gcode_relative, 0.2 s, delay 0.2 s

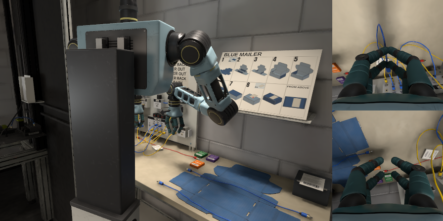R 363 -68 194, 3 -2 -100, 53 85 0, 15, tips 19 -16 131, 19 15 131, -19 16 131, -19 -15 131. L 411 190 175, 3 2 -100, 49 87 3, 0, tips 19 6 130, 19 -4 130, -19 -8 131, -19 6 130. Base. Camera -605 -426 520, 90 38 -21, 39 -92 2

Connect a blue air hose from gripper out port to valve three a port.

T1 G91 G1 X-5.8 Y-3.4 Z-4.6 A0.2 B0.3 C2.1 S14.8
T2 G91 G1 X17.2 Y52.1 Z1.0 A1.0 B-1.0 C3.7 S0.0
